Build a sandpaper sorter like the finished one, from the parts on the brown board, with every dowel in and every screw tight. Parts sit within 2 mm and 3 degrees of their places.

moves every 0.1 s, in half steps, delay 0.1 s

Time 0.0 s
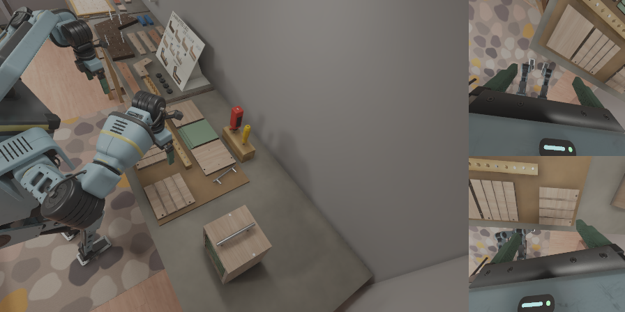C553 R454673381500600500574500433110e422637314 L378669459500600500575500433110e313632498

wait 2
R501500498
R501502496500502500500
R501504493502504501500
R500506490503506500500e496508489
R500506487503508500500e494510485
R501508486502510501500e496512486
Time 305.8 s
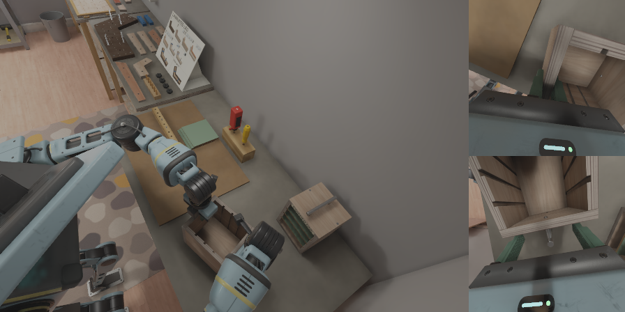C553 R528701306486598512566500575096e487661242 L492707337500600502577501436015e432655385

R461502538 L536502462
R503502500500500500500 L501500498500500500500
R500502503 L497500500
hold
hold
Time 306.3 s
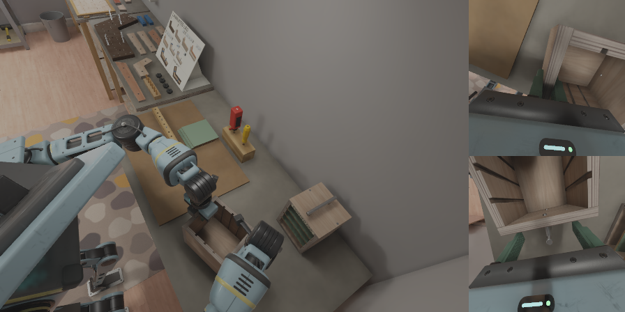C553 R529702305488599510566500575096e487661241 L492707337501600501576500435015e432655386

R501500498
L503502500502496501519
hold
hold
hold
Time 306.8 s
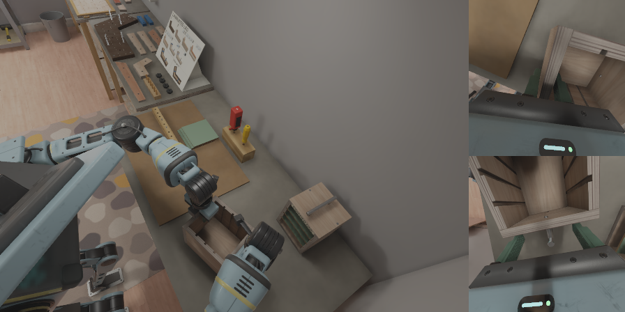C553 R529702305487598512566500575096e487662241 L493708337500600501577501436034e432655385

L499498502502500501500
R503494497 L499478502
R509488492 L500450500
R509474492 L500432497
R507460495 L498430499
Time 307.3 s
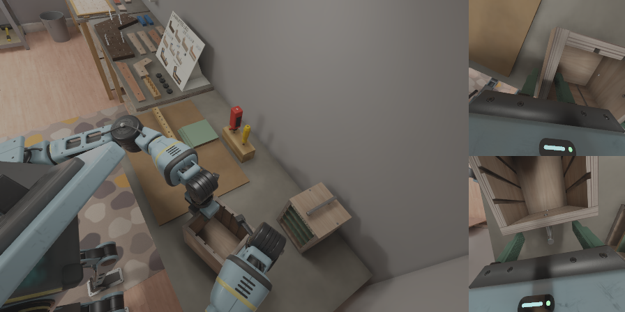C553 R530700304487598512566500575096e487660242 L493701337500600502577502436034e432651383

R505452497 L500450500e492468488
R504452495 L500480500500500500536e498486493
R503466497 L496484517500510500500e491490514
L493466543500524500500e486488530
L489466571500536500500e477488551
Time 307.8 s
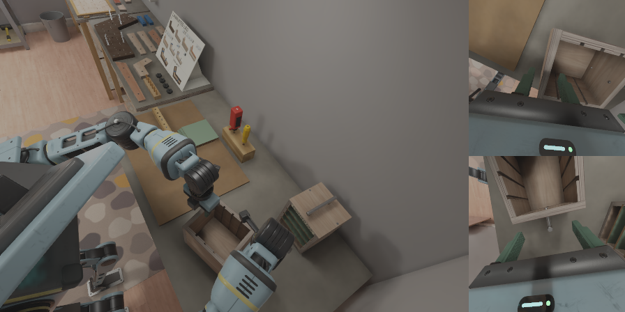C553 R531689303487598512566500575096e486656244 L492690340500600502573502432061e430646385

L485486588500542500500
L485498598500544500500
L485502601499546502500
L484502600500546503500
L482500599502546501500e462506559
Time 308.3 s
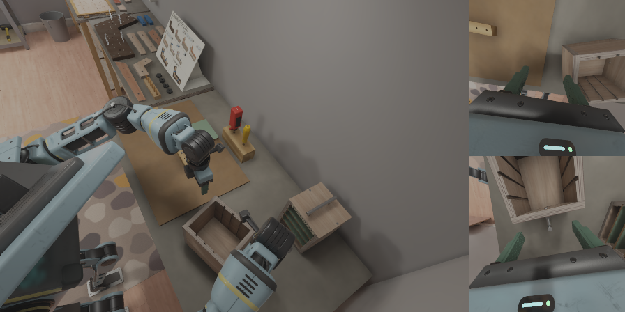C553 R531689303487598512566500575096e486656244 L489687362501600501544501410070e423647400

L484500600500546500500e463506555
L484500600500546500500e461506551
L484504600502546501500
L485506598502546501500
L483516597500546500500
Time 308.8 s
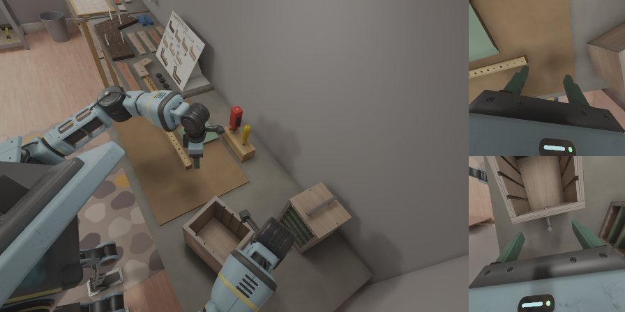C553 R531689303487598512566500575096e486656244 L484687392501600502498502400070e412651417

L484524595500544500500
L486532594500546500500
L485540591502546501500e472518529
L485546588502546501500
L485548585500546500500
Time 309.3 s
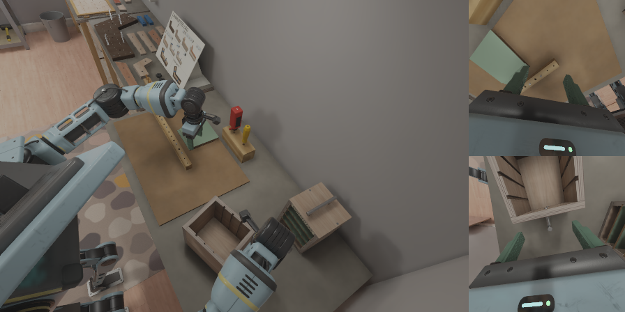C553 R531689303487598512566500575096e486656244 L481694415501600501461501408070e405656424

L485550585500546500500
L486550587500546500500
L486548587500546500500
L486548587502546501500
L486550587502546501500e502518501
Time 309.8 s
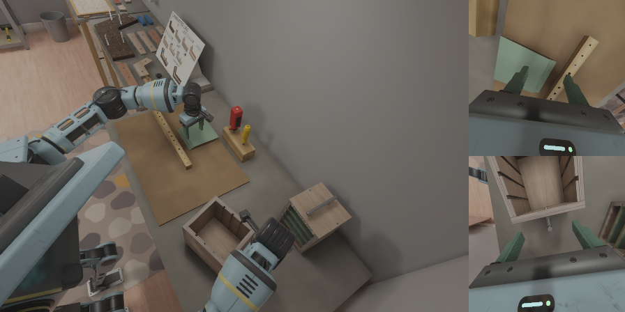C553 R531689303487598512566500575096e486656244 L477707439501600500426501433070e400664429

L486548584500546500500e507516498
L489532561501532498500
L495514525501514498500
L500502503
hold
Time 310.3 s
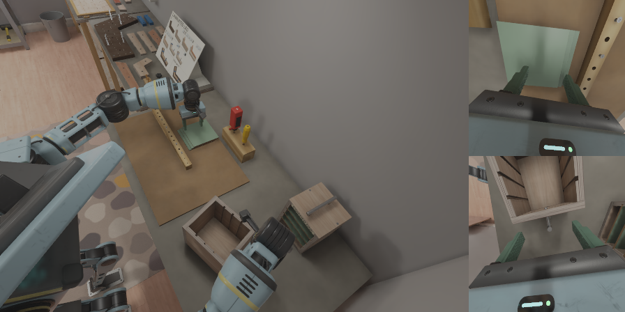C553 R531689303487598512566500575096e486656244 L474717456501600500409501459070e401668429

hold
B506499507
B520498523
B535498540
R508506506 B543498547
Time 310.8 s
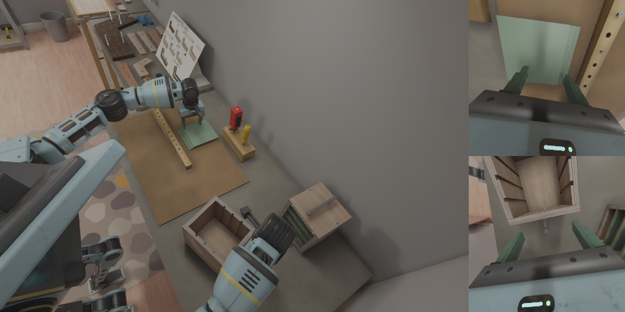C553 R533688308487598512564499577096e490656249 L472716459502600500410502457070e400668432

B539498543
B526498529
hold
hold
hold
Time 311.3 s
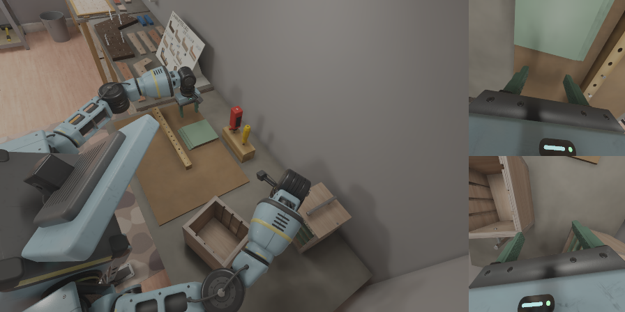C553 R547690337485598509554501584096e510656272 L467718479501600500416501446070e398668442

hold
hold
hold
hold
L498498499
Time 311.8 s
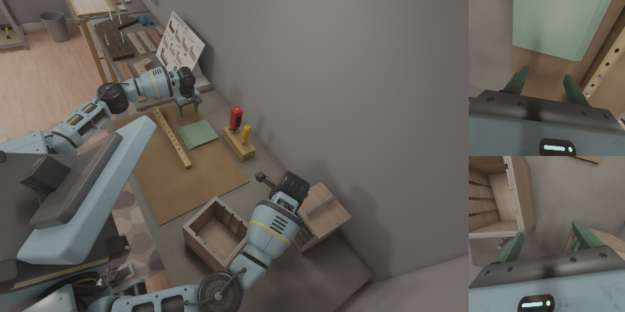C553 R546689336485598509554500584096e510656271 L466717478501600500416501446070e398668441

L498500499500502500500
hold
hold
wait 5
L497498500
hold
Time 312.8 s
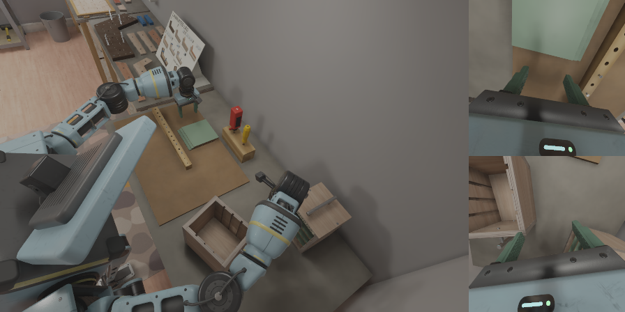C553 R546689336485598509554500584096e510656271 L466717478501600500415501447070e397668441

hold
hold
L503530500499500502500
L504556501
L504562501
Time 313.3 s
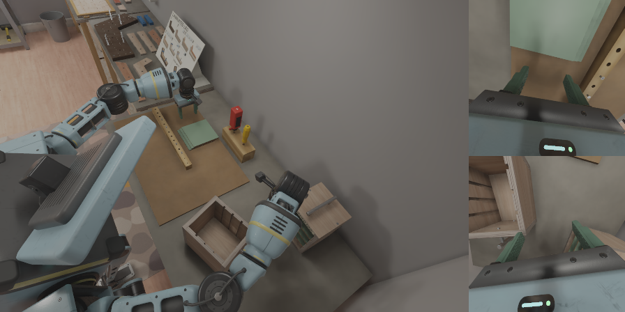C553 R546689336485598510554500584096e510656271 L466721478501600500415500447070e398669441

L504552501
L507538495
L509524489
L514512480
L517504473
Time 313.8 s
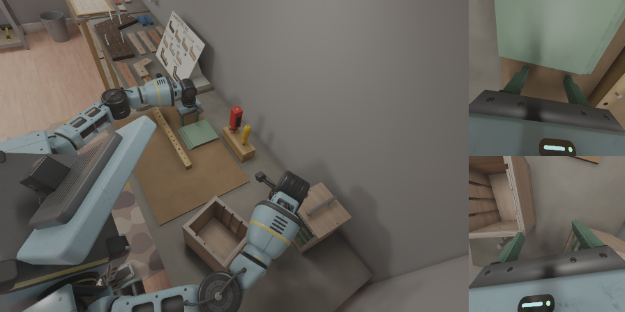C553 R546689336485598509554500584096e510656271 L468732477501600499415500447070e399675441

L521500468
L523500462
L534500445e518492494
L545498431
L549498424
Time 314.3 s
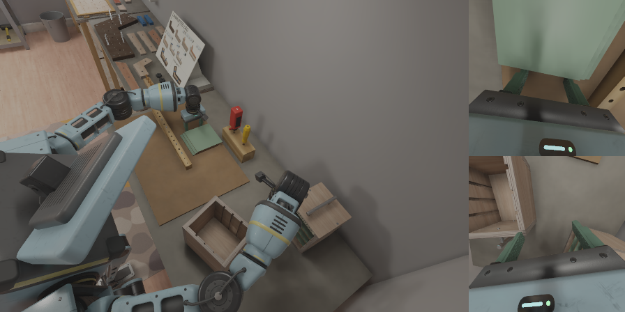C553 R546689336485598509554500584096e510656271 L476732463501600500415501447070e402674439

L547502422
L547502422
L549500424
L546498427e541494474
L543500434e537492473
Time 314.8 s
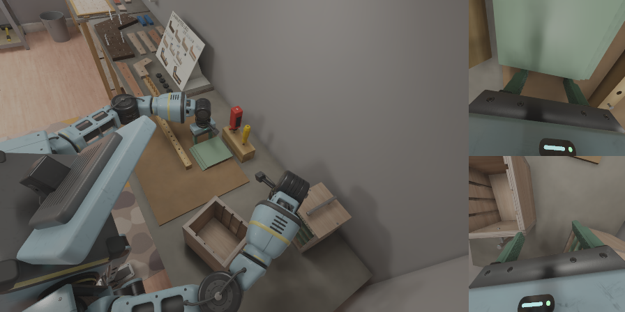C553 R546689336485598509554500584096e510656271 L488732444501600500415500447070e410675435

L533500450
L521500468
L510500485
hold
hold
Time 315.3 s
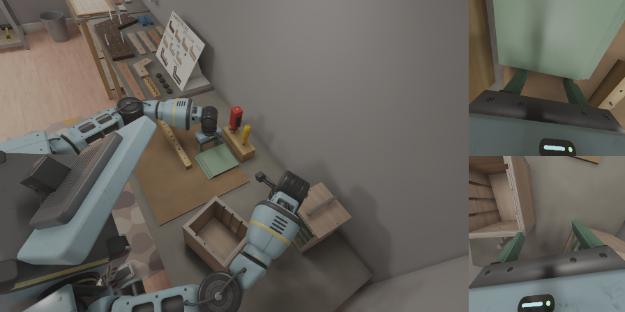C553 R546689336485598509554500584096e510656271 L494732434501600500415500447070e417674429

hold
L495488506
L491472514
L493454512
R496504505500502500460 L497446503500500500480
R479520532497510497460 L501460486
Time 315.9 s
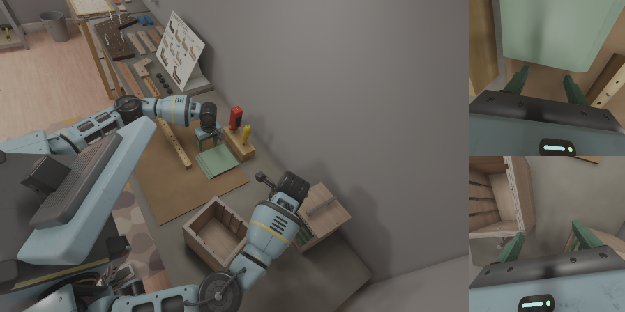C553 R546689336485598509554500584096e510656271 L493727436501600499415500447070e415672430

R461538561494520495460 L505478471
R451548576492524494460 L506486464
R451550579493524492460e490510544 L507486462
R450548578495524493466 L509486461
R451548576495524493500 L507486462
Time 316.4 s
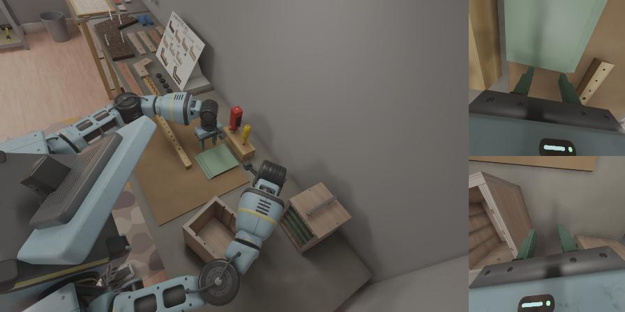C553 R536699351491599507567501574034e509659279 L494720429501600500415500447050e416669429

R452548575492524494500 L506486464
R453546578492524494500 L507484462
R450548578495524493500e468512574 L507486462
R455544572495524493500 L506488464e510486490
R473526543 L503492477
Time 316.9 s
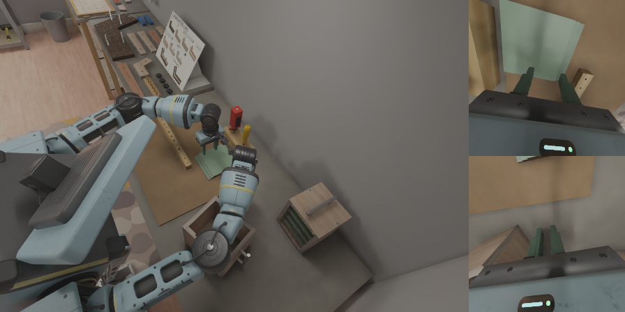C553 R523712372498600502582501557014e502663297 L496716419501600500415500447050e419667427

R490506515500504497500
R501502498500502500500
hold
hold
hold
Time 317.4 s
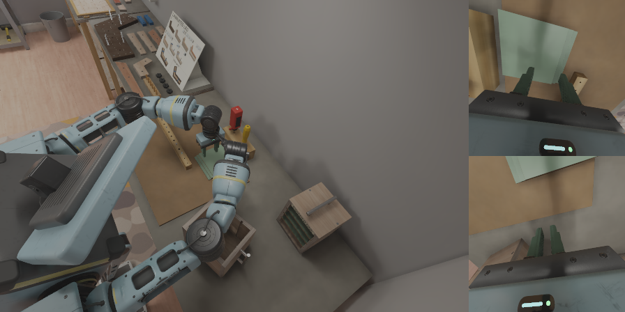C553 R519715378500600500586500550014e499664303 L497715416500600500415500447050e420665426

R500500500 B502505500
B507513500
B512521500
B515527500
B516529499
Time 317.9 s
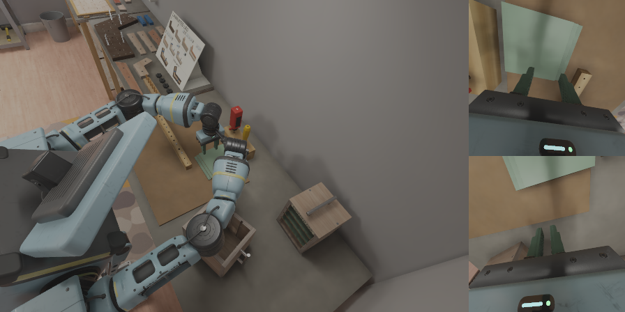C553 R519715383500600500586500551014e498664309 L496714421501600500415500447050e419665432

B516528499
B514524500
B510517500
B505508500
hold
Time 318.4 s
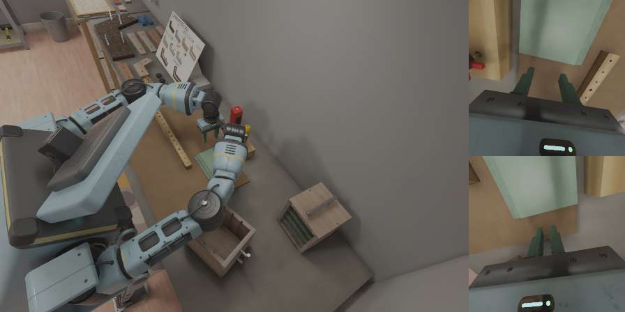C553 R519715399500600500586500550014e498664325 L496715437500600499415500447050e419665447

hold
hold
hold
hold
hold
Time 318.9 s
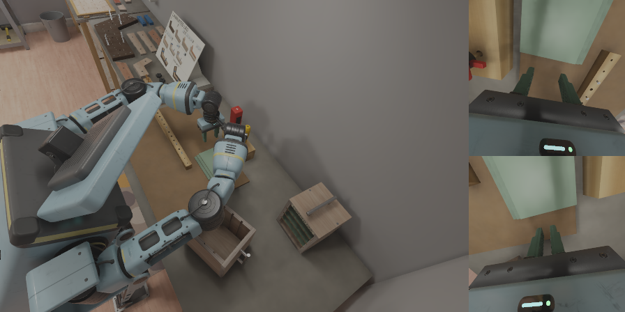C553 R519715399500600500586500550014e498664325 L496715437500600499415500447050e419665448

hold
R501500498
L501500498
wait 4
R500520503 L498520499
R502542507498498499500 L498542499
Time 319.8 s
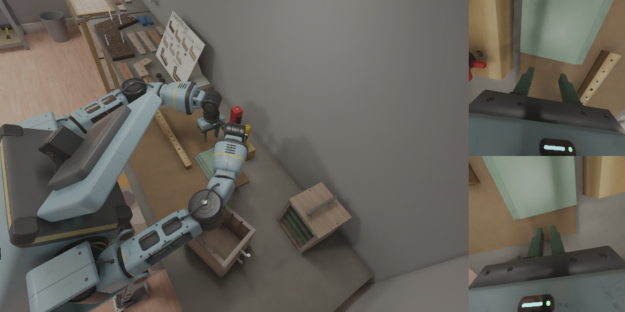C553 R519715399500600500586500550014e498664325 L496715437500600500415500447050e419665448

R504552508 L500554500
R504548508500498500500 L501550498
R503538505500498500500 L500540497500498500500
R502528504 L500530497
R499520504 L501520498
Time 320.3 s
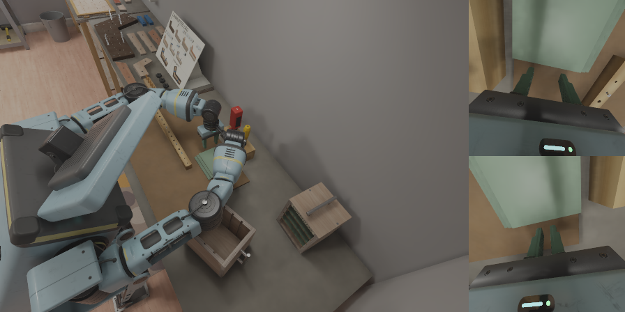C553 R520727401500600499585500552014e497671328 L496727436500600499416500446050e419672448

R496514505 L503514497
R495506506 L504506495
R495502506 L503502493
R497500507 L505500491
R495500509 L506500489
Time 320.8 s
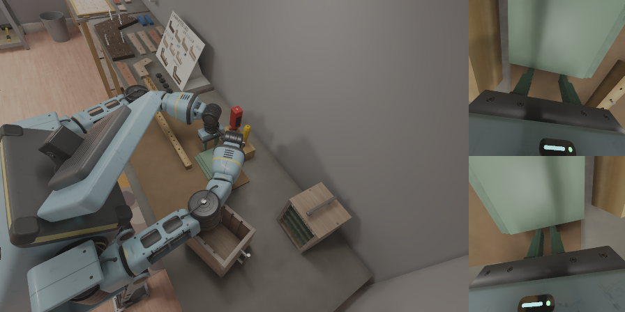C553 R519730402500600499585500552015e496672329 L496730436500600500416500446050e420673448

R492500509
L506500489
hold
hold
R492496509 L506496489
R492488509 L506488489
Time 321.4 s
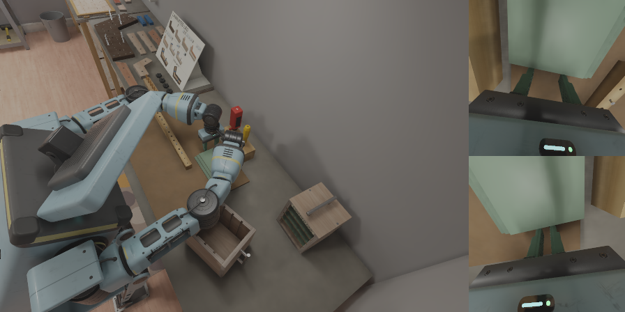C553 R519730402501600498585500552015e495672330 L497730436500600501416500446050e420673447

R492472509 L506472489e503478497
R488458506 L503456484e498472499
R476446491503496503500 L487446469497498497500
R463444475503492503500e526462455 L472442452497496497500
R457442468503492503500e527458447 L464440443497494497500
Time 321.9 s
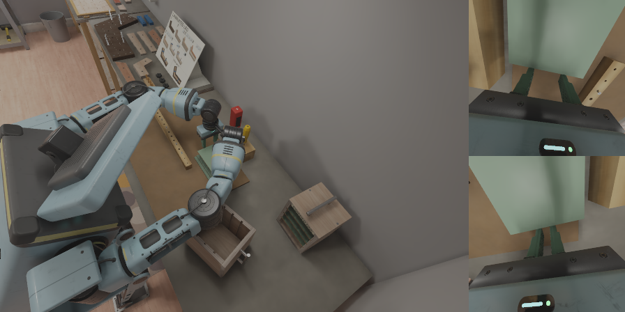C553 R517721400501600498584500554014e497668327 L494721433500600501417500445050e419668448

R455440466503492503500 L463440441497492497500
R456438469503492503500 L463438444497492497500
R456444469503492503500 L463442441496494499500
R456442469505492504500 L464440443497492497500
R455440466503490505500 L463440441495492496500e485464503
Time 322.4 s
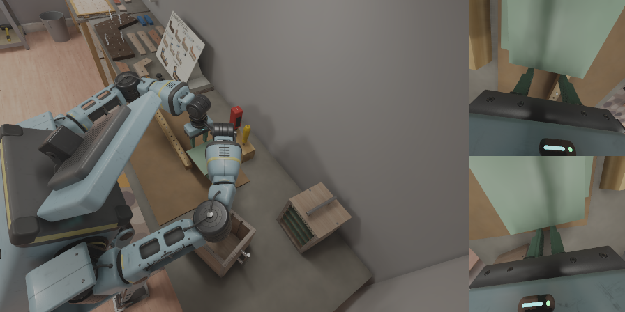C553 R508706389502600498581500559014e503658314 L482705420499600502421501439050e413661452

R454440468502490504500 L463440441495494496500
R454442468502492504500e502468468 L463440444496494499500
R454442468505492504500e501464467 L463440444496492499500
R457444470505492504500 L466444447495492496500
R469464485 L482464462
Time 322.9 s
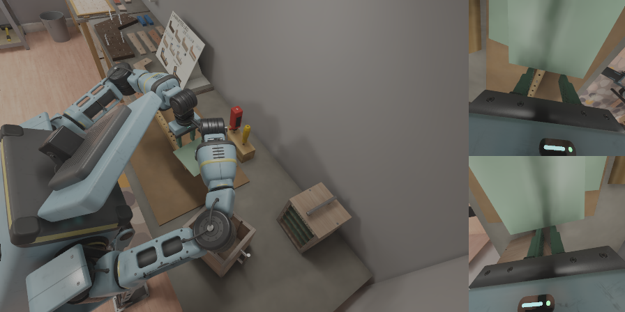C553 R499690378502600498576500565014e504650304 L471690408499600502425501433050e410652452

R482486501 L497486482
R488498508502498504500
hold
R489498507 L506498489497500497500
hold
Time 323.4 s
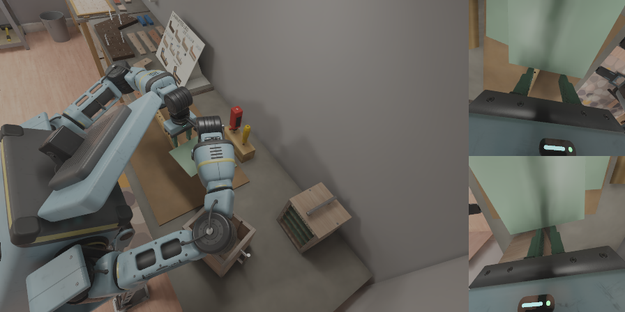C553 R497687376502600498575500566014e504648302 L469687406499600501426500433050e409649451

L508498491 B500496498
B499490494
B498483490
B498477486
B498472483
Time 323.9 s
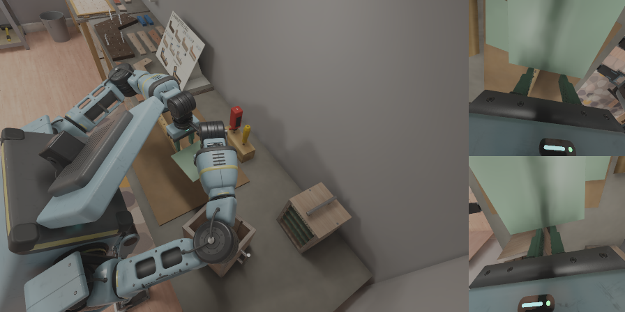C553 R500687369501600498576500564014e505648297 L473687399499600501425500434050e413649447

B498469481
B497467480
B497466480
B497467480
B498470482
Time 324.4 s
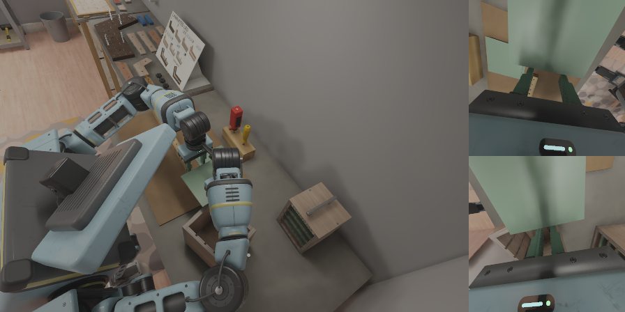C553 R512687341501600498581500558014e512648267 L487687373499600502420500441050e433649425

B498474484
B498478487
B499484490
B500491494
hold
